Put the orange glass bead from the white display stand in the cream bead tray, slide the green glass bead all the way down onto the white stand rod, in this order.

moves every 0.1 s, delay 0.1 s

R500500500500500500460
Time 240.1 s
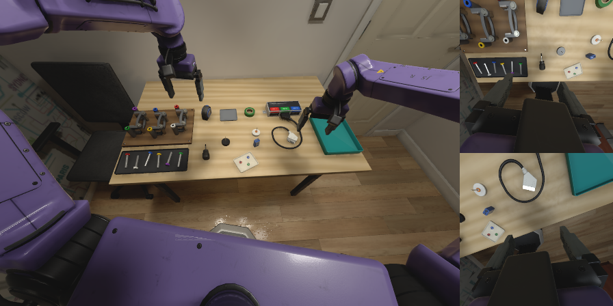C559 R577612343500600500599500485094e608535269 L461588360500600500599500485094e426511287

R496502503500500500460
R491504508501500500460
R481510517502500500474
R470516527503500499500
R459522537504500499500
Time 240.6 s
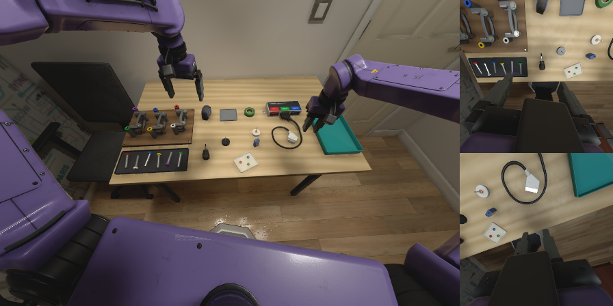C559 R574614346500600501599500485028e607535271 L461588360500600500599500485094e426511287

R451526544505500499500
R446528548506500500500
R444529550506500500500
R444530550506500500500
R444531550506500500500
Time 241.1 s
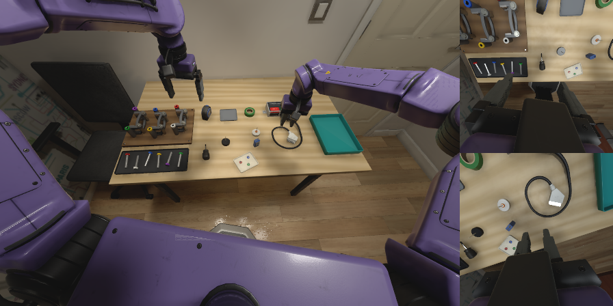C559 R558622360501600506599500484028e594541286 L461588360500600500599500485094e427511287

R446535547506500500500
R450539544506499499500
R458541537506499499500
R468541529506500499500
R479536519506500500500
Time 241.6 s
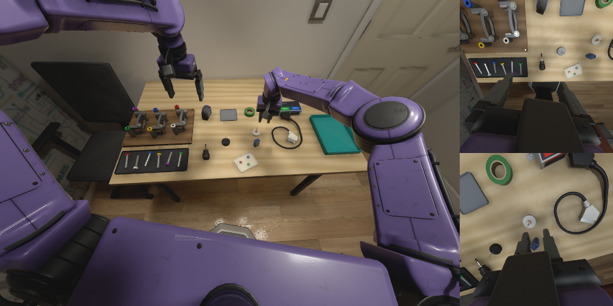C559 R540635377502599511599500485028e573556298 L461588360500600500599500485094e427511287

R489530511505500500500
R495520506
hold
hold
hold
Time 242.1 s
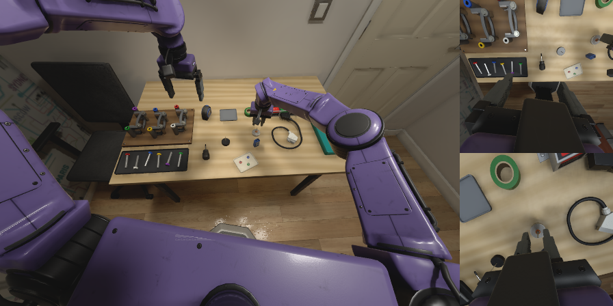C559 R534646382502599517599500485028e565565301 L461588360500600500599500485094e426511287

R500501500
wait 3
R500507500
R501514499
R501524499
R501529500
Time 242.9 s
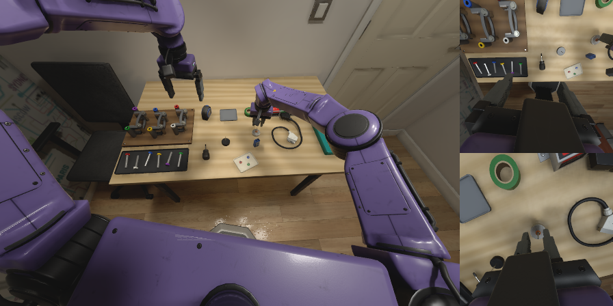C559 R534647383502599517599500485028e565567301 L461588360500600500599500485094e427511287

R501528500
R500524500
R501518500
R500512500
R500508500
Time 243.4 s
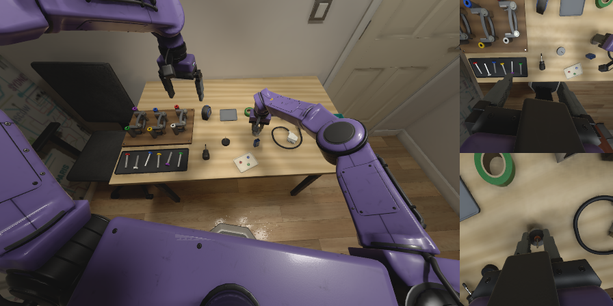C559 R534657382502599517599500485028e563573301 L461588360500600500599500485094e427511287

hold
hold
hold
R500500500500500500491
R500499500500500500482
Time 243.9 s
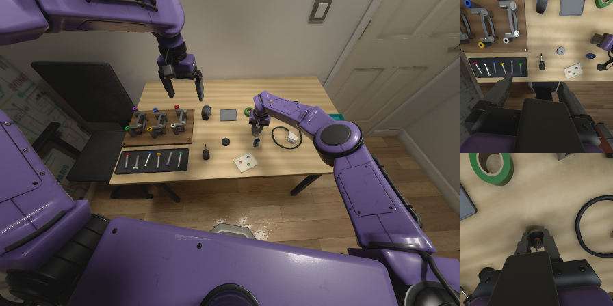C559 R535659383503599517599500485028e563574301 L461588360500600500599500485094e427511287

hold
R500499500500500500496
hold
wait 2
R500493500
R500486500
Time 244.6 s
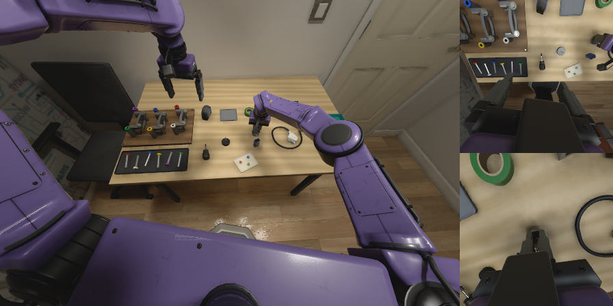C559 R534659382503599517599500485013e563574301 L461588360500600500599500485094e427511287

R500475500
R501468500
R501463500
R500461497500500500500e507469498
R494466485500498500500
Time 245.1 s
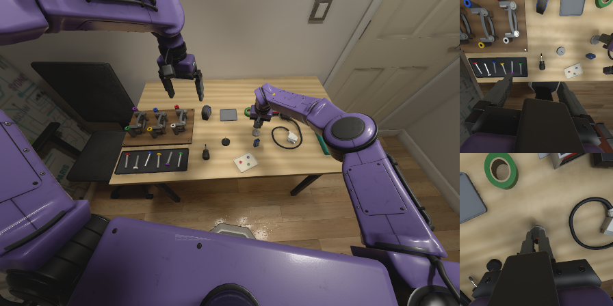C559 R535649383503598517599500485013e565569301 L461588360500600500599500485094e427511287

R489473470500495500500
R483483453500491500500
R479491442499487500500
R476497435499484500500
R475501432499483500500
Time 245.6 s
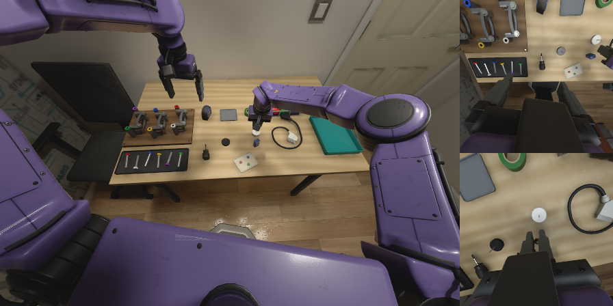C559 R530641370501598518600500494013e573554298 L461588360500600500599500485094e426511287

R474502431499483500500
R474503431499483500500
R474503432499483500500
R475507433499483500500
R478516441499483500500e499490496
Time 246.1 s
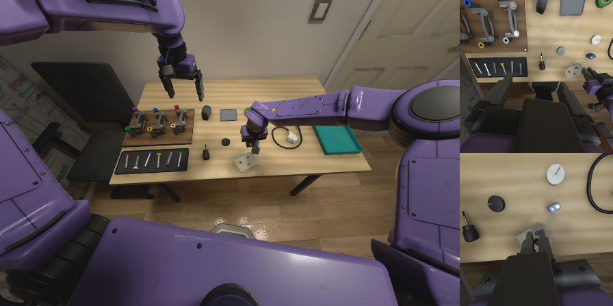C559 R520642345498598518599500515013e579545293 L461588360500600500599500485094e426511287

R481526451499483500500
R487533467499483500500
R492535480499483501500
R496530490500485501500
R498523495500488501500
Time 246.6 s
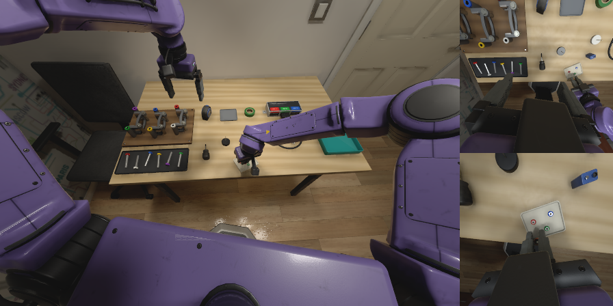C559 R514651330494599516593500536013e578544294 L461588360500600500599500485094e427511287

R500514498
R500507499500496500500
hold
hold
hold
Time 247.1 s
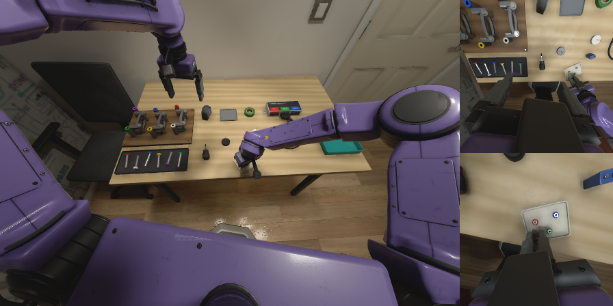C559 R514656329492599515590500544013e577548295 L461588360500600500599500485094e427511287

hold
R500504501
R501508501
R501513501
R501514501
R501513500
R500509500
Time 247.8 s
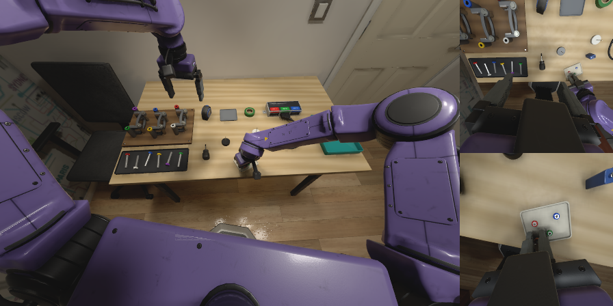C559 R514659330492599515590500544013e577550296 L461588360500600500599500485094e427511287

R500506499
R500503500500500500510
R500502500500500500504
hold
R500500500
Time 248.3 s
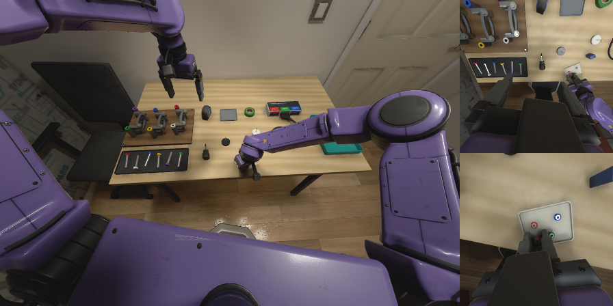C559 R514661330492599515590500544023e576552296 L461588360500600500599500485094e427511287

hold
hold
R500488500
R501479501
R504474504500502500500
R509478507500505500504
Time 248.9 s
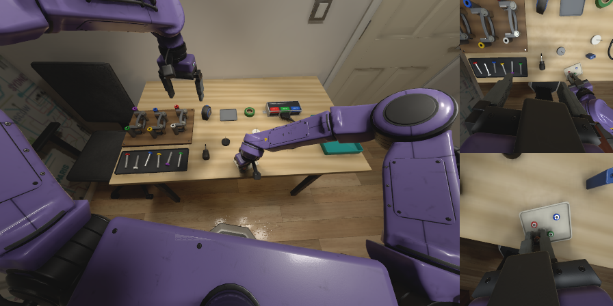C559 R514658330492598515590500544017e577550296 L461588360500600500599500485094e427511287

R513487512500509500500
R515496513500512500500
R513502512500513500500
R510504509500512500500
R506503506
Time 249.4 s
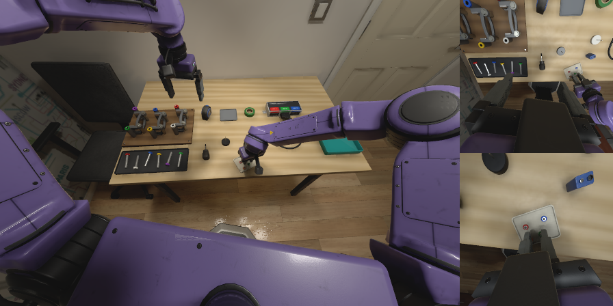C559 R519654334494599516594500533021e580548294 L461588360500600500599500485094e426511287

hold
R502501501
hold
hold
hold
R501506500
